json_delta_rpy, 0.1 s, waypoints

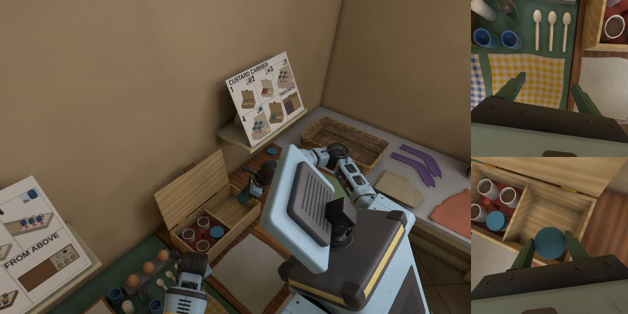R 591 -118 133, 44 30 -84, 57 -82 1, 58. L 446 316 149, 21 -4 -98, -17 -98 0, 91. Base. Camera 15 581 1141, 51 -57 -65, -75 -67 0

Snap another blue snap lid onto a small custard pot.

{"right": {"position": {"x": 8.7, "y": 61.4, "z": -0.7}, "rotation": {"roll": 0.2, "pitch": -0.1, "yaw": -0.7}, "grip": 0.44}, "left": {"position": {"x": -0.5, "y": -0.1, "z": -0.4}, "rotation": {"roll": 0.2, "pitch": -0.4, "yaw": -0.8}}, "base": {"forward": -0.2, "left": 0.1, "turn_left": 0.0}}
